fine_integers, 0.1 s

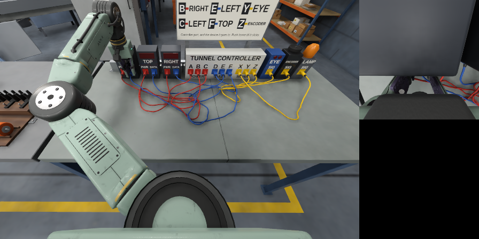R 832 249 59, 14 0 -99, 0 -100 0, 16. Base. Head 0 52. Camera 232 0 428, 62 0 -78, 0 -100 0
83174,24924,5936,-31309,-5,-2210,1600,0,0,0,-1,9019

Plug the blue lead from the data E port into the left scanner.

83093,24875,5971,-31358,83,-2212,0,-11,-3,1,8,9012
